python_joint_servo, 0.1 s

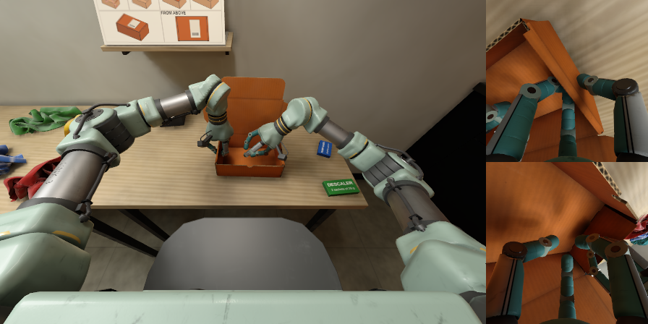R joints 63 30 -60 93 -114 85 120, 534 -24 62, 2 66 -76, 2 75 66, 26, tips 0 -21 147, 18 10 147, -17 10 147. L joints 83 21 -82 87 -136 116 114, 539 78 56, 0 0 -100, 4 100 0, 5, tips 0 23 144, 4 0 142, -5 0 143. Torso joints 268. Base. Head 0 50. Camera 103 -1 519, 64 0 -77, 0 -100 0
right.servo_j([1.106, 0.529, -1.045, 1.622, -1.998, 1.487, 2.090])
right.gripper.move(0.026)
right.move_thumb(0.000, -0.021, 0.147)
right.move_index(0.018, 0.010, 0.147)
right.move_middle(-0.017, 0.010, 0.147)
left.servo_j([1.452, 0.363, -1.436, 1.514, -2.367, 2.027, 1.997])
left.gripper.move(0.005)
left.move_thumb(0.000, 0.023, 0.144)
left.move_index(0.004, 0.000, 0.142)
left.move_middle(-0.005, 0.000, 0.143)
torso.move(0.268)
base.move(0.000, 0.000, 0.000)
head.move(-0.001, 0.873)

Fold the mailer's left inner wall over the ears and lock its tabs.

right.servo_j([1.075, 0.430, -1.042, 1.578, -2.019, 1.426, 2.124])
right.move_index(0.018, 0.011, 0.147)
right.move_middle(-0.018, 0.010, 0.147)
left.servo_j([1.454, 0.361, -1.440, 1.512, -2.369, 2.030, 1.997])
left.gripper.move(0.027)
left.move_thumb(0.000, -0.001, 0.130)
left.move_index(-0.027, 0.015, 0.113)
left.move_middle(0.027, 0.016, 0.112)
